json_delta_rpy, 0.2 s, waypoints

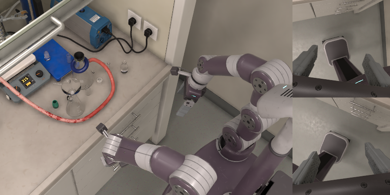R 304 -184 307, 17 25 -95, 57 -82 -11, 94. L 316 136 340, 15 -29 -95, -39 -90 21, 94. Camera -42 547 1564, 31 -44 -84, -76 -65 6

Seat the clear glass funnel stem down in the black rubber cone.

{"right": {"position": {"x": 36.5, "y": 15.0, "z": -8.8}, "rotation": {"roll": 2.1, "pitch": -5.0, "yaw": -0.1}}, "left": {"position": {"x": 0.4, "y": 0.0, "z": -0.3}}}
